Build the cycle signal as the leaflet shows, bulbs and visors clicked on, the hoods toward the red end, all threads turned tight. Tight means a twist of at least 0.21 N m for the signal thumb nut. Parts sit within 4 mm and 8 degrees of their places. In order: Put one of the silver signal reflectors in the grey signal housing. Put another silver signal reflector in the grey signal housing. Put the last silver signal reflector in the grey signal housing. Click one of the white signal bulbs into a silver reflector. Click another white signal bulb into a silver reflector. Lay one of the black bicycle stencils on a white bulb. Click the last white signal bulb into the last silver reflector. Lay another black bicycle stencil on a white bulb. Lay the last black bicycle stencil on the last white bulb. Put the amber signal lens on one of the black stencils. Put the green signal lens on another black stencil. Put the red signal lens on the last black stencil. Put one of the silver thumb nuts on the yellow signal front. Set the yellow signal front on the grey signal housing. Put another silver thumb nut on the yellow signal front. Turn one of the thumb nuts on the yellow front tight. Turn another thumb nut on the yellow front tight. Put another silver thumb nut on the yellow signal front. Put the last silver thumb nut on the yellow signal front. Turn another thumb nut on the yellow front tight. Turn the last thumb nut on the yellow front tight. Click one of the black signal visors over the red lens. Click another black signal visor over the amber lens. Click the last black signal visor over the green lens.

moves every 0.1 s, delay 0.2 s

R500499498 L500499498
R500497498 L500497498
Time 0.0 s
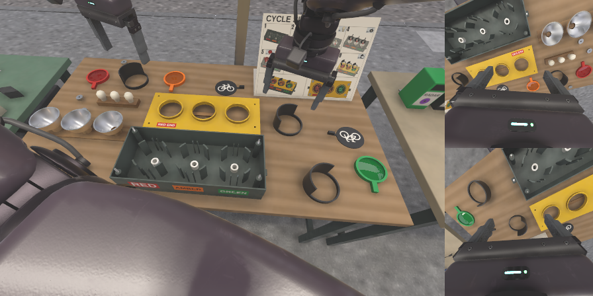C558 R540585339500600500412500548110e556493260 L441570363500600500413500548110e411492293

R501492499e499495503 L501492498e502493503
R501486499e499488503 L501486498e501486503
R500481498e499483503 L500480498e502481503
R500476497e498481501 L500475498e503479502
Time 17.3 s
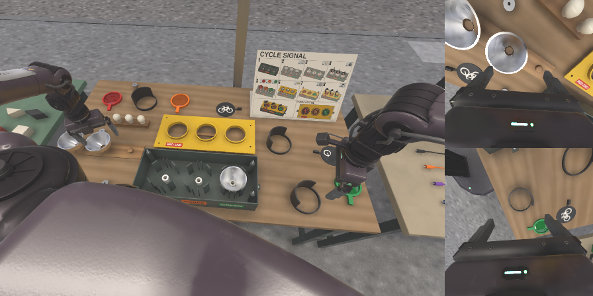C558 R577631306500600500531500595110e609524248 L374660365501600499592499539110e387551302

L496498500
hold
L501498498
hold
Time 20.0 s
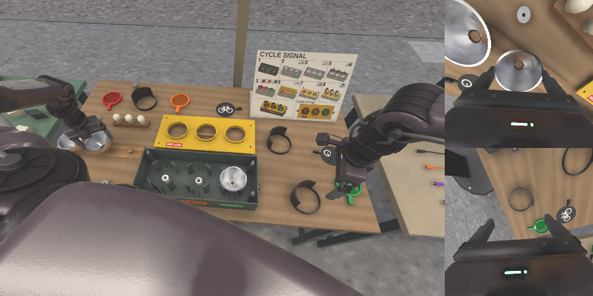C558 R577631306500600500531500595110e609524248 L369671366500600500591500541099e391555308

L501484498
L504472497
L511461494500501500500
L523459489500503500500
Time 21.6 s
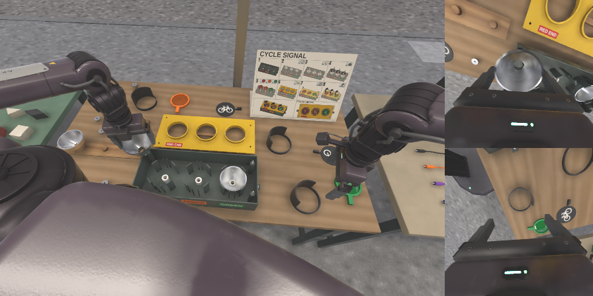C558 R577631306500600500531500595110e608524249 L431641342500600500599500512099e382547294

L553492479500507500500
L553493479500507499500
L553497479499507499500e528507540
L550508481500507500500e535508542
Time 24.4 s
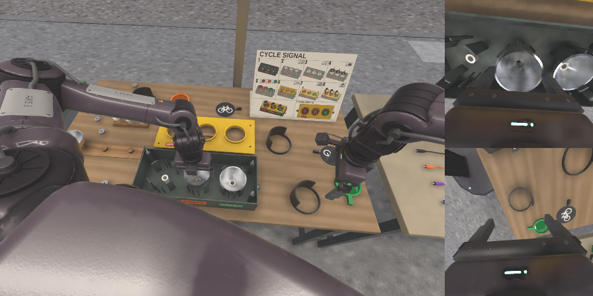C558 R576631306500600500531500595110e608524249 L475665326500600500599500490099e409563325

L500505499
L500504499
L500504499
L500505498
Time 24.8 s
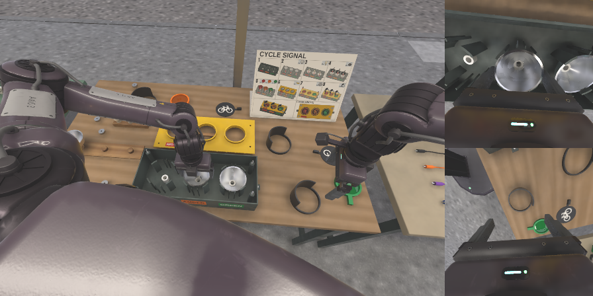C558 R576631306500600500531500595110e608524249 L475668326500600500600500490099e410564325

L500505498
L500505499
L500504499
L500504499
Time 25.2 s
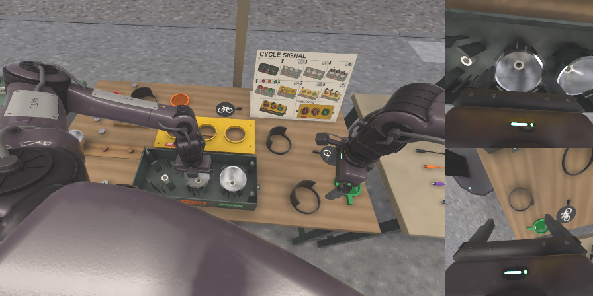C558 R576631306500600500531500595110e608524249 L475671326500600500599500490099e410565325

L501503499
L500499499
hold
hold
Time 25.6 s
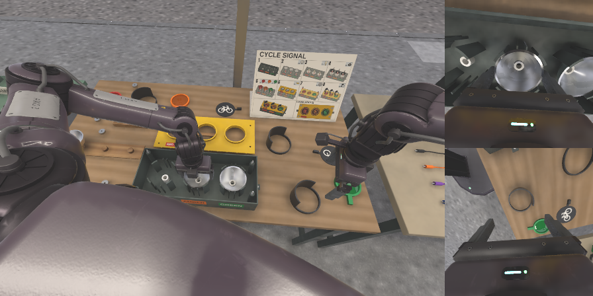C558 R577631306500600500531500595110e608524249 L475671326500600500599500490099e410565325

L501499499
hold
hold
L500499499500500500512
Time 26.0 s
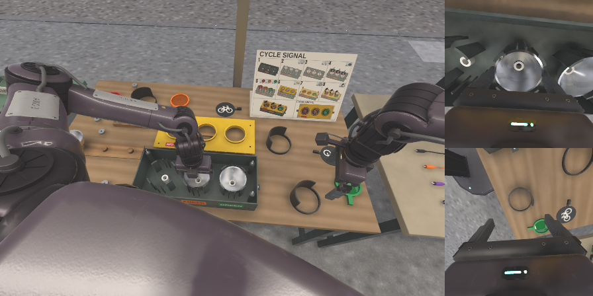C558 R576631306500600500531500595110e608524249 L475671326500600500600500490099e410565325

hold
hold
hold
R500503503500503500460 L500496499
R500514515500513500460 L501485499
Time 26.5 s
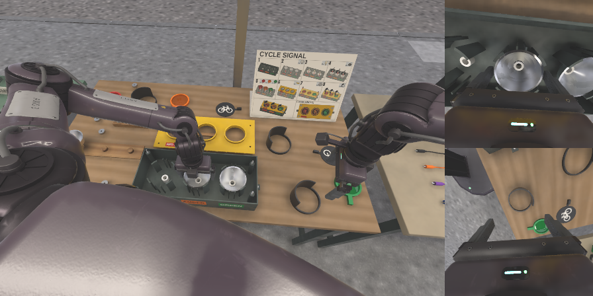C558 R576631306500600500531500595110e608524249 L475671326500600500600500490110e410565325

R500526528500523500460 L504476503
R500533536500528500500 L512473515500502500500
R499535539501530500460 L521475527500504500500
R500536539501531500467 L528485534500505501500
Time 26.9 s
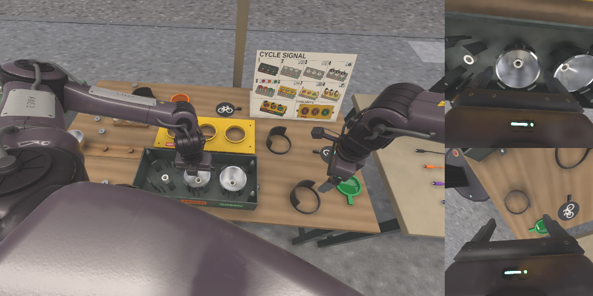C558 R577639315500600500554500584089e604533259 L477664328500600500599500489110e410562326

R500536536501529500500 L531494537500506501500
R500535530501524500500 L532498538501506500500
R500529521501518500500 L532500537501506500500e539500515
R500515509 L532500538500506500500
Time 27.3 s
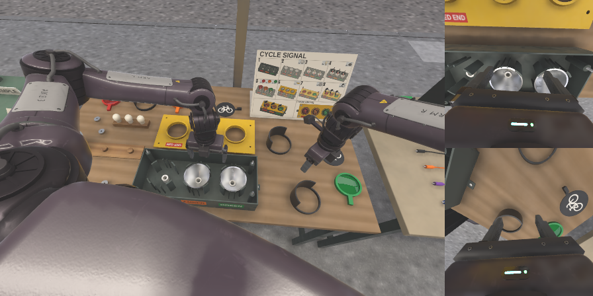C558 R576656331499600500585501553070e592549270 L489658343500600500598500481110e424563332

R500503500501502499500 L532500538500505500500
L532500537501505500500
R501499498 L530500537501506500500
L527500535501505500500
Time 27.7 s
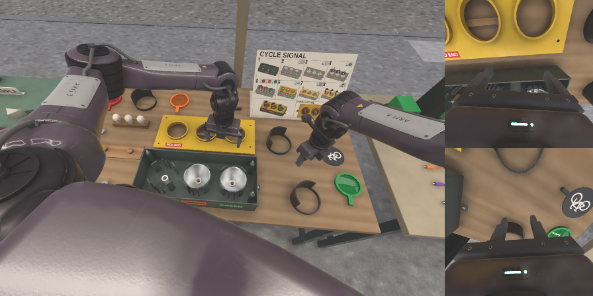C558 R576662335500600500591500542048e589553272 L504659360500600499596500473110e442563336

L522500527501504500500
L511499513
L502499503
hold
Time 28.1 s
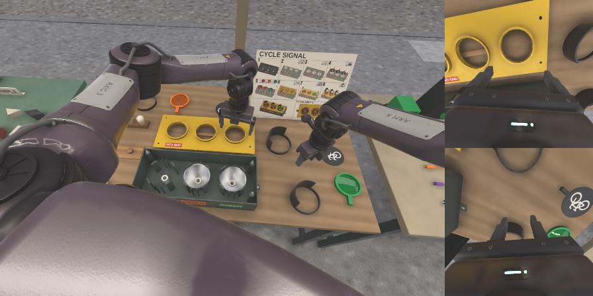C558 R576662336500600500591500542048e589553272 L515660374499600500594500466110e457563336

hold
hold
hold
R501500498 L500499498
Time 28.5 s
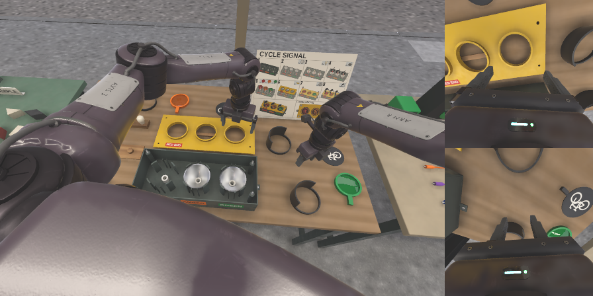C558 R576662336500600501591500542048e590553272 L515659374500600500594500466110e458563336

hold
hold
R500499498
hold
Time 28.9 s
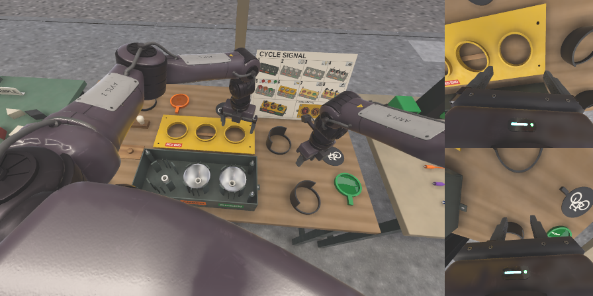C558 R576662336500600500591500542048e589553272 L515660374500600500594501466110e457563336

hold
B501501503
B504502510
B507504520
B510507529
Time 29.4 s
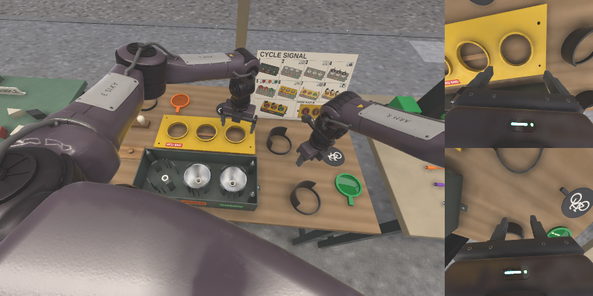C558 R576662336500600501591500542048e589553272 L515659375499600501594501466110e457563337

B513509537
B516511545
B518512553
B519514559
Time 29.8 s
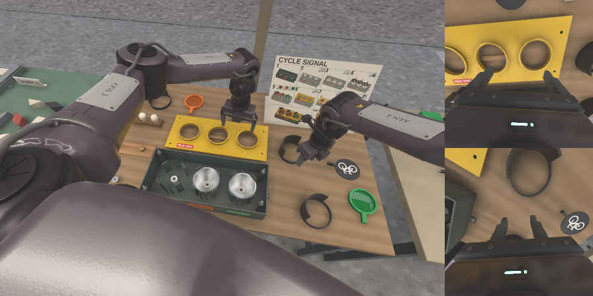C558 R576662336500600501591500542048e589554272 L515659375499600500594501466110e457563337

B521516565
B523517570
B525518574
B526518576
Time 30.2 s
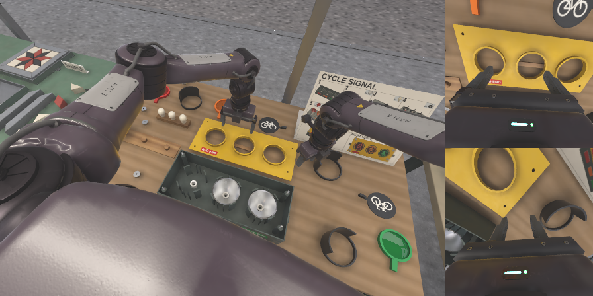C558 R576662336500600501591500542048e589553272 L515659375499600501594501466110e457563337

B526519578
B526519579
B526519578
B525519576
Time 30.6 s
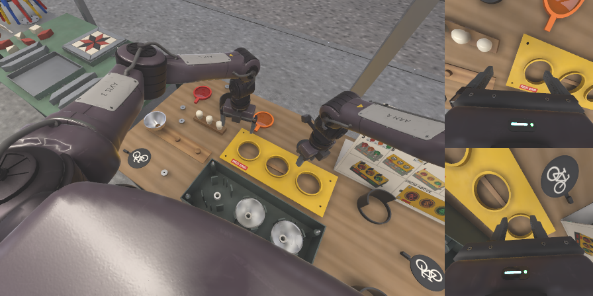C558 R576662335500600500591500542048e589553271 L515660374499600500594501466110e457563336

B524518574
B523517570
B522516565
B520514559
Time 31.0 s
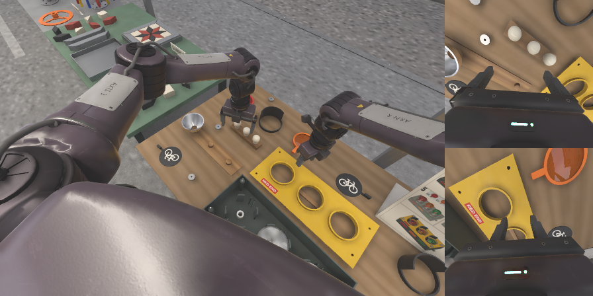C558 R576662335500600500591500542048e589553271 L515660374500600500594500466110e457563336

B518512553
R501499497 B516510547
B513509538
B510507530
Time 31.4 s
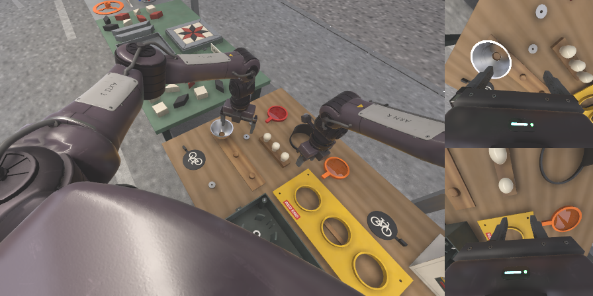C558 R576662335500600500591500542048e590553271 L515660374500600500594500466110e457563336

B507505521
B504502512
hold
hold
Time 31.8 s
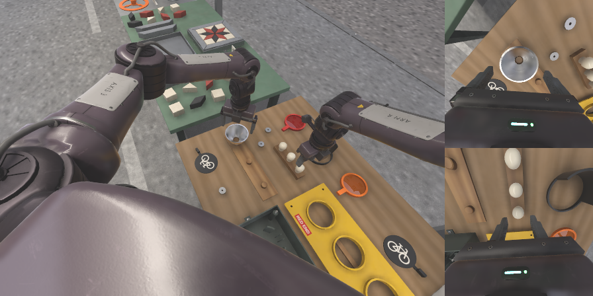C558 R577662335500600500591500542048e590553271 L515660374500600500594500466110e458563336

hold
hold
hold
hold
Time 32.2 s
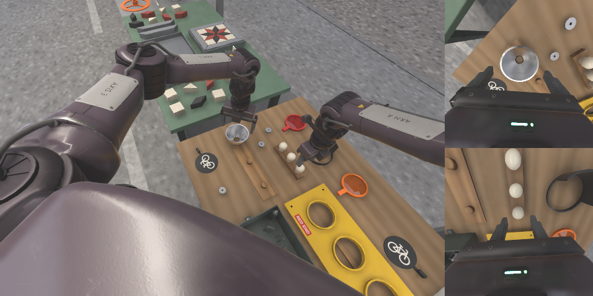C558 R576662336500600501591500542048e589553272 L515659375500600500594501466110e457563337

hold
hold
hold
R501499498500515500500 L501513497500501500500
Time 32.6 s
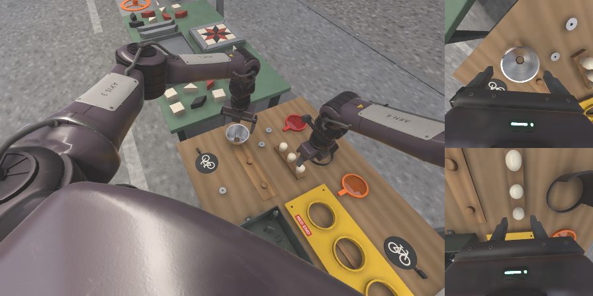C558 R576662335500600500591500542048e589553272 L515660374500600500594501466110e457563336

R502499498500530500500 L502527497
R503500497500534500500 L502526497500501500500
R503500497500532500500 L501516499500501500485
R501499497500520500500 L500508498
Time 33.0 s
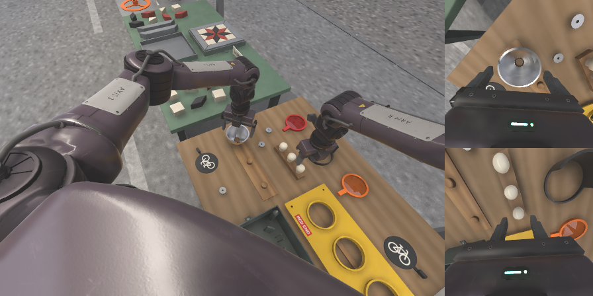C558 R577662335500600500600500508048e591556271 L516668374500600500594500465110e461568335

hold
hold
hold
hold
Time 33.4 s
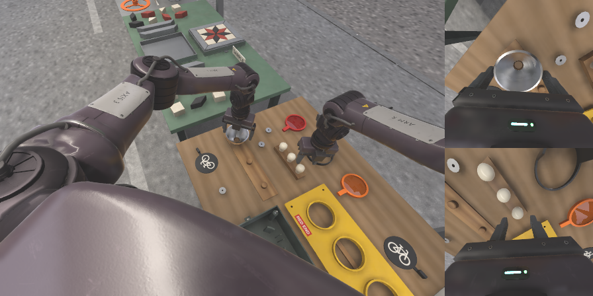C558 R577662335500600500600500490048e591557270 L516671374499600500593500464100e462569334

hold
L499498498500500500495
hold
hold
L500499498
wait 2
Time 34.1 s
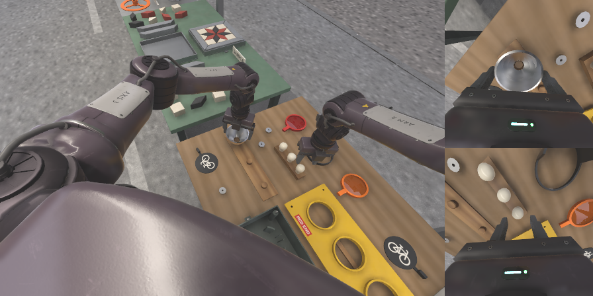C558 R577662335500600500600500490048e591557270 L516671374500600500593500464099e462569334

L499499498
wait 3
R498518497500500501500
R496536496500501501500
R497535496
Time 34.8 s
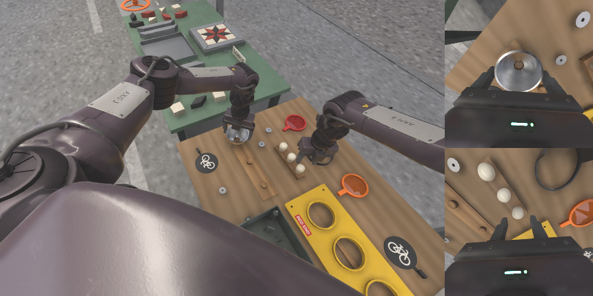C558 R577665335500600500600500490048e590560270 L516671374500600500593500464099e462569335

R500523498 L499499498
R500511498
hold
hold
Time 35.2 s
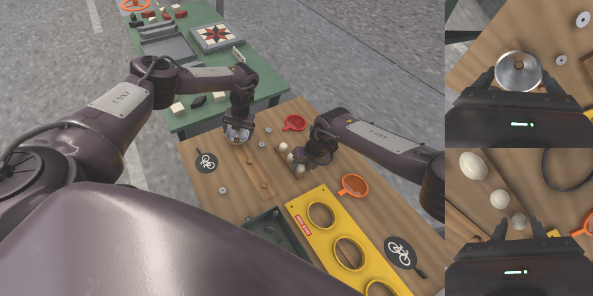C558 R576677334499600500599501490048e586567271 L516671374500600500593500464099e462569334

R500499498500500500476
hold
hold
hold
hold
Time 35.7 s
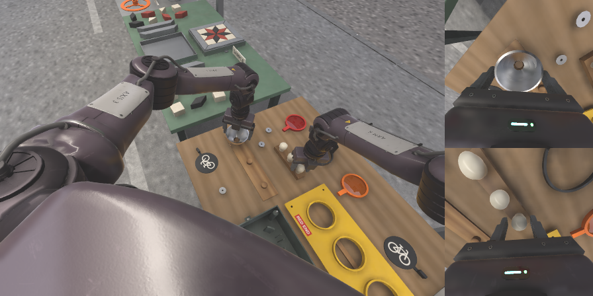C558 R576677335499600500599501490048e586567271 L516671374499600500593500464099e462569334

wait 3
R500499498500500500492
hold
hold
R500485497 L500486497
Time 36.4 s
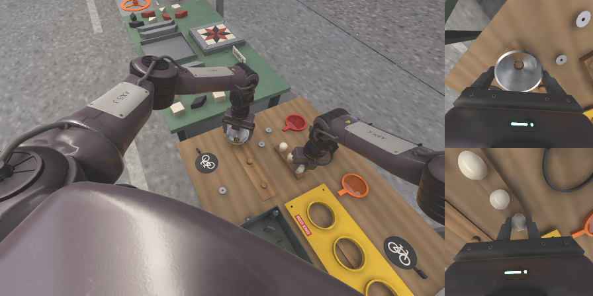C558 R576677334499600500599501490030e586567271 L516671374499600500593500464099e462569334

R500469497 L499474494
R500454498 L495469482
R499446497 L491471466500501500500
R499445498 L488478456500503500500
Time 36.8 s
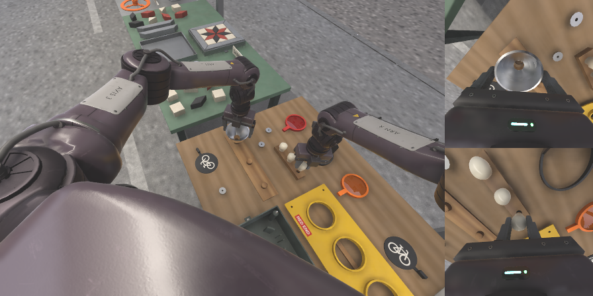C558 R576665334499600500599501490030e591559269 L515662370500600500593500464099e455565336

R500453498 L487486451500503500500
R501473498 L488490449500503500500e479489500
R500492499 L488490449499503500500e484488500
L488490449499503500500e486491499
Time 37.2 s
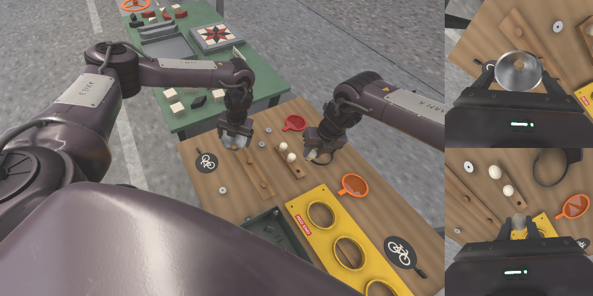C558 R577646334499600500599501490030e596549268 L509655350500600501592500460099e441561337

L488490448499503500500e488491499
R500499498 L487490448e493488500
L487490448500502500500e500484501
L488490449500503500500e503484502
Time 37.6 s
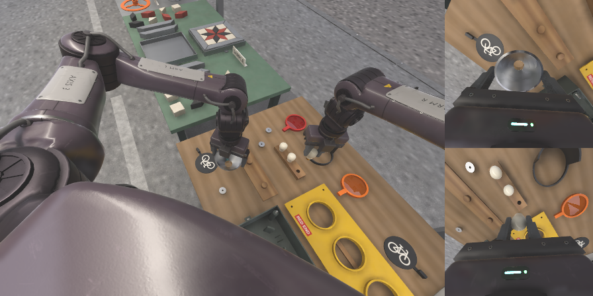C558 R576646334499600500599501490030e595549268 L503650328500600500590500457099e435556336

L487490450499503501500e505490502
L488491453499503501500e509494502
L491492460500503500500e513490504
L494495477e509491502
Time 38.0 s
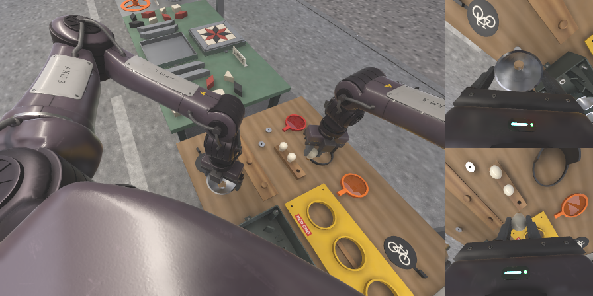C558 R577646334499600500599501490030e596549268 L497646306500600500588500453099e437551337

Le502497501
hold
hold
hold
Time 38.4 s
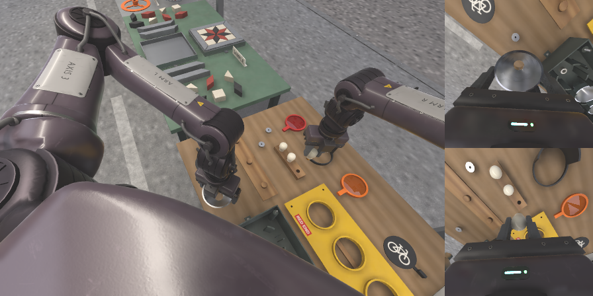C558 R577646334499600500599501490030e595549268 L495645301500600500588500452099e439549338

hold
L501500498
L501500499
hold
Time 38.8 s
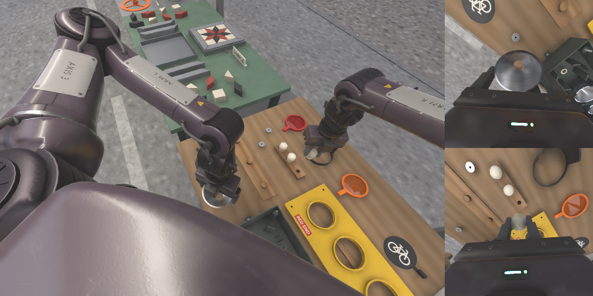C558 R576646334499600500599501490030e595549268 L496645301500600500588500452099e439549338

hold
hold
B499500497
B498499488
B495499475
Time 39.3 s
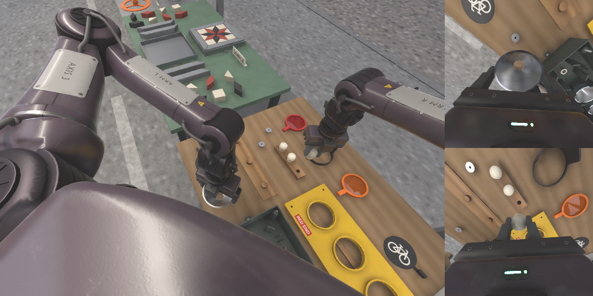C558 R577646334499600500599501490030e596549268 L496646301500600500588500452099e439549338

B492498463
B490497452
B489497443
B487497435
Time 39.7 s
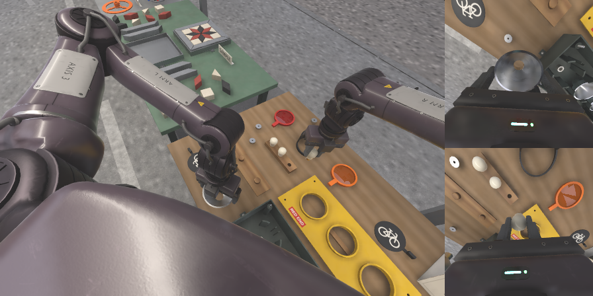C558 R577646334500600500599500490030e596549267 L496646301500600500588500452099e440549337

B486497430
B485497427
B485497427
B486497429
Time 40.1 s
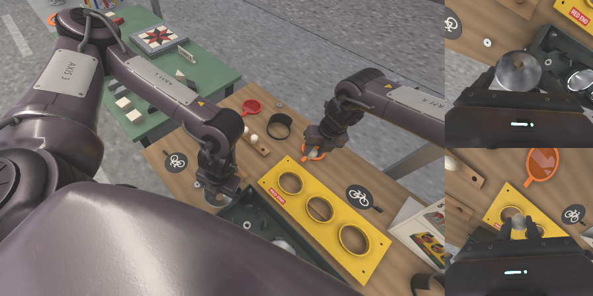C558 R576646334499600500599501490030e595549268 L496645301500600500588500452099e439549337

B487497433
B488497439
B489498448
B491498458
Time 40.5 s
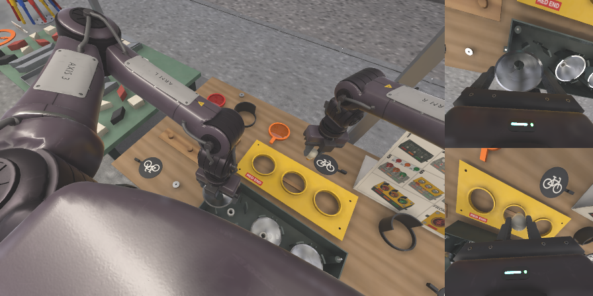C558 R576646335499600500599501490030e595549268 L496645301500600500588500452099e439549338

B494499470
B497499483
hold
hold
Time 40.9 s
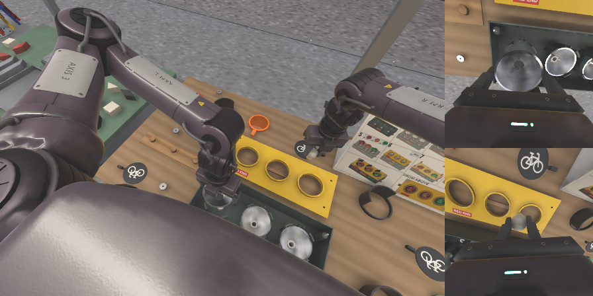C558 R576646335499600500599501490030e595549269 L496645301500600500588500452099e439549339

hold
hold
hold
hold
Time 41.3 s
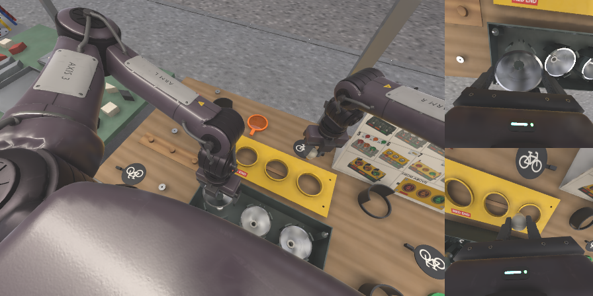C558 R576646334499600500599501490030e595549268 L496646301500600500588500452099e439549337

hold
hold
hold
hold
L501512497
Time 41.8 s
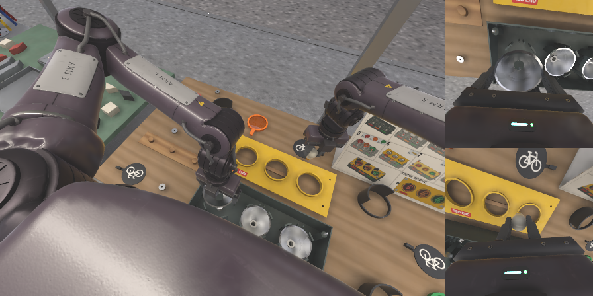C558 R577646334499600500599501490030e595549268 L496646301500600500588500452099e439549338

L501526496
L500533497
L501534498
L500528498
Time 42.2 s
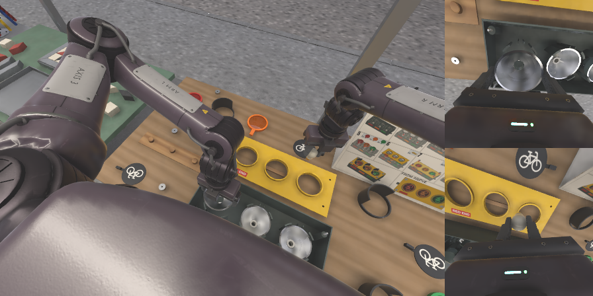C558 R576646334499600500599501490030e595549268 L496655300500600500588500452099e441555338

L499519499
L500509499
hold
hold
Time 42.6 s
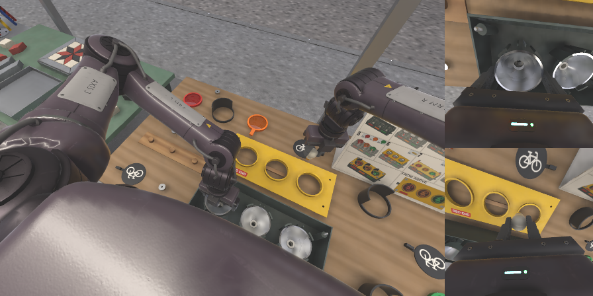C558 R576646334499600500599501490030e595549268 L496665300500600500588500452099e442560337

hold
L500499498
hold
L501500498
L501501498
L500502498
L500504499
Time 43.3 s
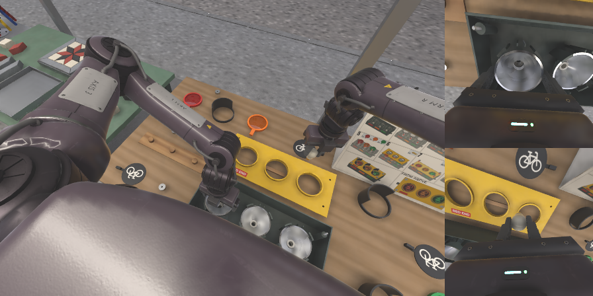C558 R577646334499600500599501490030e595549268 L496665300500600500588500452099e443561337

L500505499
L500499499
hold
hold
